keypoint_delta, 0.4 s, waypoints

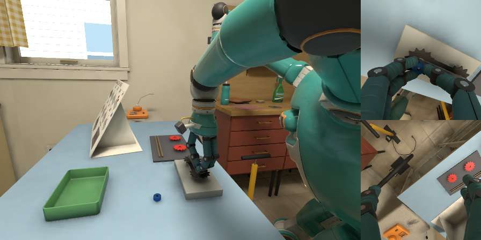R 167 -24 905, 0 100 0, -42 0 -91, 126, tips 0 -75 146, 12 74 147, -12 74 147. L 59 245 455, -1 100 1, -56 -1 83, 6, tips 0 11 144, 12 -12 146, -12 -11 146. Base. Camera 318, 1 26 97, 100 -3 0

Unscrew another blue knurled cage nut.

R500500500 L499499498494500477505500519t500468479i500527486m500527485 B500500500
